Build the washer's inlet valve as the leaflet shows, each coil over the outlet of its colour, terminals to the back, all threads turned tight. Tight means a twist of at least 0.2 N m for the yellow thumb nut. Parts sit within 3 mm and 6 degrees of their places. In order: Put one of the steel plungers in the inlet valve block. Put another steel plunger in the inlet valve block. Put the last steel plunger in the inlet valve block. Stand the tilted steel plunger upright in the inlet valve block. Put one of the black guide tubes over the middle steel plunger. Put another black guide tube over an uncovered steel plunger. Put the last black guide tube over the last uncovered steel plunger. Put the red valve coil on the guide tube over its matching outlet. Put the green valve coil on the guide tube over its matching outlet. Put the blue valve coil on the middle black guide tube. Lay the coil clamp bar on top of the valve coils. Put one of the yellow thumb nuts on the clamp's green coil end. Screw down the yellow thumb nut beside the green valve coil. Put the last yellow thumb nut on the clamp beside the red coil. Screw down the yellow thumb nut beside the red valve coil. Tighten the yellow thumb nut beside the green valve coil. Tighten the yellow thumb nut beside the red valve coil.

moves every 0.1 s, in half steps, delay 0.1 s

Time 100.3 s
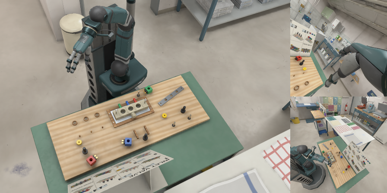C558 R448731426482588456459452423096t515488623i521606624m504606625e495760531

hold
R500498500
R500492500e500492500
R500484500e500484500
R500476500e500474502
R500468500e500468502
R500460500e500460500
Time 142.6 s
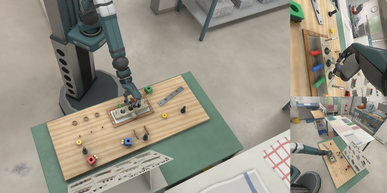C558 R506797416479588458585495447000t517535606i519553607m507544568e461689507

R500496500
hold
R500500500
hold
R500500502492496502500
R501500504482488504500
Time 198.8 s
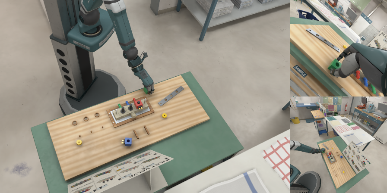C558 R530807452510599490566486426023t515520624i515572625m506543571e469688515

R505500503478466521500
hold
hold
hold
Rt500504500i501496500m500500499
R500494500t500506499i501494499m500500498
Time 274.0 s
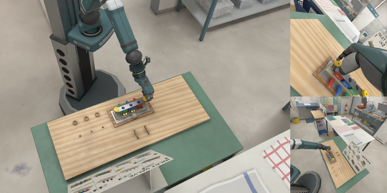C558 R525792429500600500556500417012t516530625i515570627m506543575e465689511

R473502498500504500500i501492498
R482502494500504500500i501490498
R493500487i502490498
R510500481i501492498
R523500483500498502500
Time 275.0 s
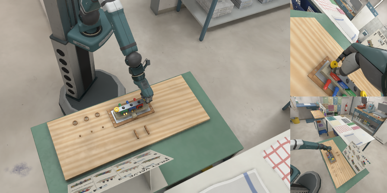C558 R526792426500600500556500417014t511524625i515564625m506543575e466690509

R527500502500496500500t506508499
R520500506t506510498
R507500513500498498500t503511498
R488500519t501509498
R477500517500502500500t499501500
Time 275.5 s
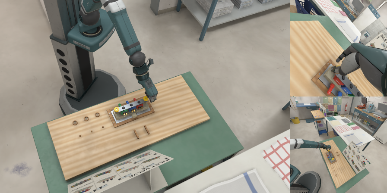C558 R530792429500600500558500419007t518531624i515564625m506543575e467690510

R475500506500504500500t498497501
R478500495500504500500t498496501
R477500491500504500500i500499500
R474502492500504500500
R472502494500504500500t499499500i500494499
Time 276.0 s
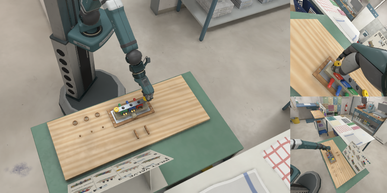C558 R525792429500600500556500417012t516529624i515570626m506543575e465689511

R473502498502504502500i500492499
R480502494502504502500i501490498
R493500485i501490498
R510500481i501492498
R523500483500498500500
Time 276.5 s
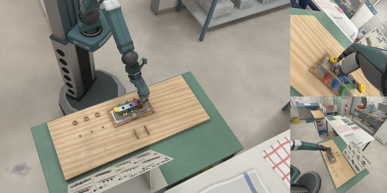C558 R521792426500600500553500415009t515529624i515562625m506543575e464689509

R525500494500496500500i500502501
R522500505500496500500i499504501
R521500510500496500500
R523500509500496500500t504503500
R526500505500496498500i500501500
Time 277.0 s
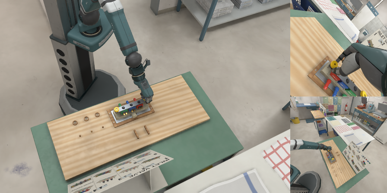C558 R526792426499600501556501417014t511524625i515564625m506543575e467690508

R527500502498496498500t506507499
R520500506t506510498
R507500513500498500500t504511498
R489500517t502509498
R477500517500502500500t499502500
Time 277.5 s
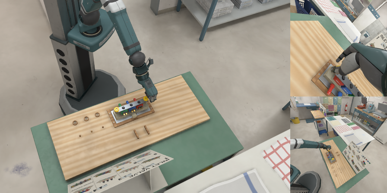C558 R530792429500600500558500419007t518531624i515564625m506543575e467690509

R475500508500504500500t498497501
R477500497500504500500t497496501
R477500491500504500500
R473500490500504500500
R472502494500506500500i500494499
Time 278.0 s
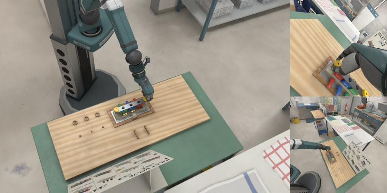C558 R525792429500600500556500417012t515529624i515570626m506543575e465689511

R473502498i500492499
R479502490502504502500i501491498
R489500480502504502500i501490498
R496500482i501492498
Ri500500501
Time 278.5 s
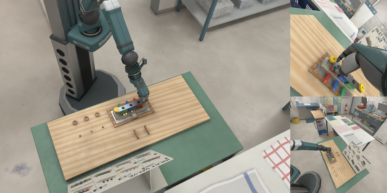C558 R520792426500600501552501415009t515529624i516562625m506543575e464689509

Ri500503501
Ri499504501
R502500498
R514500497500498500500
R526500496498496500500i500501500
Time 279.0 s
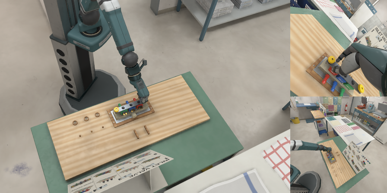C558 R520792425500600501552501415010t515529624i515564625m506543575e464689509

R529502500498496500500
R524500505500496500500
R521498510500496500500
R523500509500496500500t504502500
R526500505500496498500t505505500
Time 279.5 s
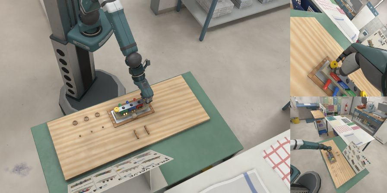C558 R526792426500600500556501417015t511524625i515565625m506543575e467690508

R527500502500496498500t506507499
R520500506t506510498
R507500513500498500500t504512498
R489500517t502510498
R477500517500502500500t499502500
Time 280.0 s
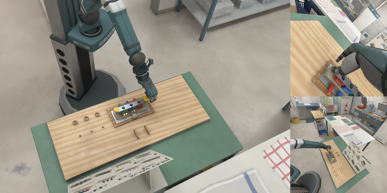C558 R530792428500600500558500419008t518531624i515565625m506543575e467690509

R475500508500504500500t498497501
R479500497500504500500t497496501
R477500491500504500500
R473500490500504500500t499498500i500497499
R470500494500506500500i500494499
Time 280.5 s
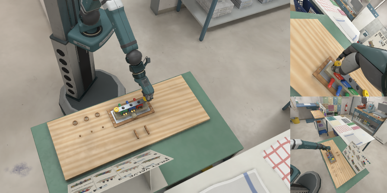C558 R525792429500600500556500417012t515530624i515570626m506543575e465689511

R473502498i500492499
R482502494500504502500i500490498
R495500485i501490498
R510500481500500500500i501491498
R523500483500498500500i500496499
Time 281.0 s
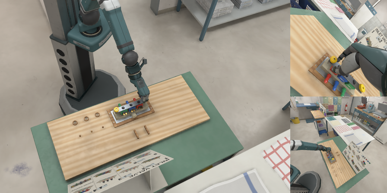C558 R521792426500600500553500415009t515529624i515562625m506543575e464689509

R525500494500496500500i500502501
R521500503500496500500i499505501
R521500510500496500500t502502500
R523500509500496500500t504503499
R526500505500496500500t505505499i500501500
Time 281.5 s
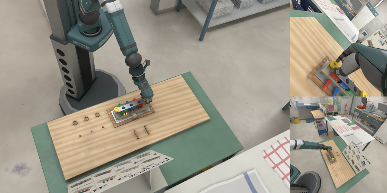C558 R526792426500600500556500417015t511524625i515564625m506543575e467690508

R527500502500496498500t506508499
R518500506t505511499
R507500513500498500500t503512498
R489500517500500500500t502510498
R477500517t500505499
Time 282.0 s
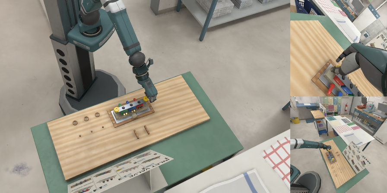C558 R530792428500600500558500419008t517531624i515564625m506543575e467690509

R475500508500504500500t498498500
R479500497500504500500t498496501
R477500491500504500500t498496501
R473500490500504500500
R472500494500506500500i500494499
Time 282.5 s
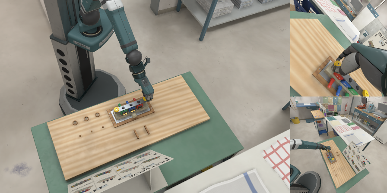C558 R525792429500600500556500417012t516530624i515570626m506543575e465689510

R473502498i500492499
R482502494500504502500i501491499
R493500485i501491498
R510500481500500500500i501492498
R523500485500498500500i500497499
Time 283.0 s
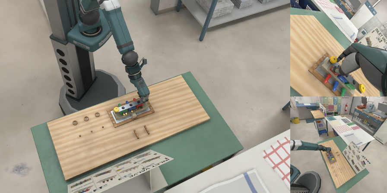C558 R521793426500600500553500415009t515529624i516562625m506543575e464689509

R525500494500496500500i500503501
R521500503500496500500
R521500510500496500500
R525500509500496500500
R526500505500496500500t505504499
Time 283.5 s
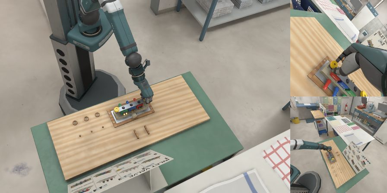C558 R526793426500600500556500417014t511524625i516564625m506543575e467690508

R527500502t506507499i499501500
R518500506500498498500t506510499
R507500513t504512498
R490500519t502511498
R477500517t500505499
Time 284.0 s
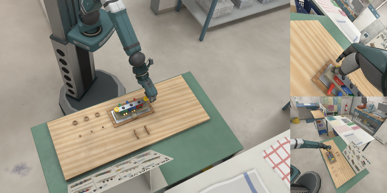C558 R530792428500600500558500418008t518531624i515564625m506543575e467690509

R475500506500502500500t498498500
R478500495500504500500t497496501
R477502491500504500500t498496501
R474500492500504500500i500497499
R472500496502506502500i501495499
